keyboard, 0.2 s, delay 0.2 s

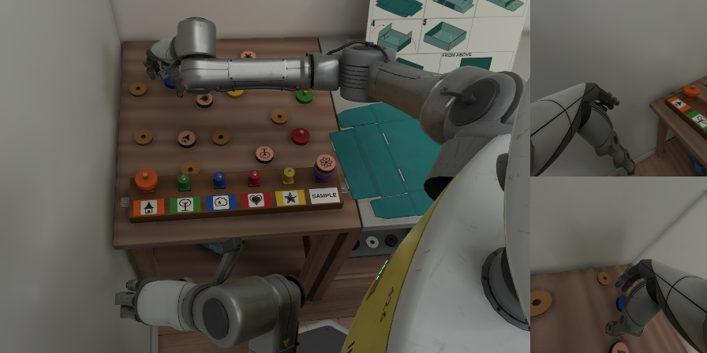R -172 882 777, 0 100 0, -70 0 71, 69, tips 12 9 134, 26 93 135, 7 94 136, -11 43 71. L -105 791 243, -3 94 35, 100 2 4, 104, tips 9 10 133, 25 -112 135, 6 -113 135, -11 -113 131. Base. Camera 1718, 6 86 51, 100 -7 0

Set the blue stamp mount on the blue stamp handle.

R> d1 f9 w15 q3
